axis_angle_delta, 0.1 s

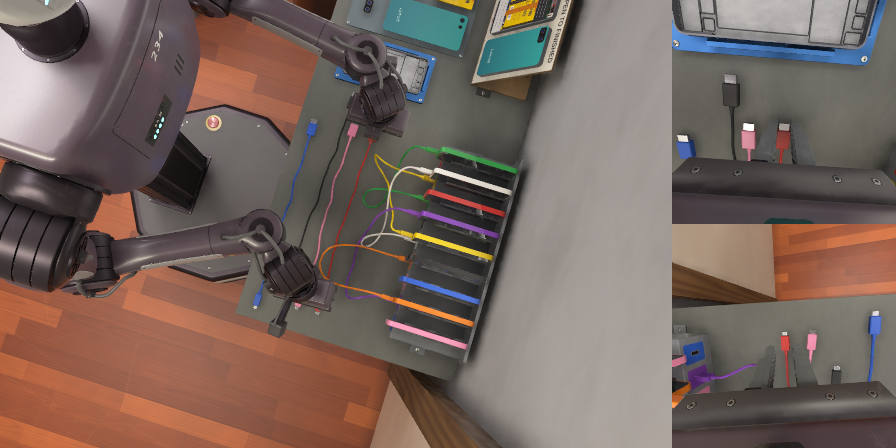R 387 -204 60, 23 -20 -95, -97 -6 -23, 21. L 394 172 14, 0 0 -100, 100 0 0, 16. Base. Camera 429 -171 1334, -4 10 -99, 95 31 0

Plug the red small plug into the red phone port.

right position: 0.0 0.0 0.0
left position: 0.0 0.0 0.8; rotation: -0.28 -0.96 0.00 1.7; gripper: 0.0
base: 0.0 0.0 0.0
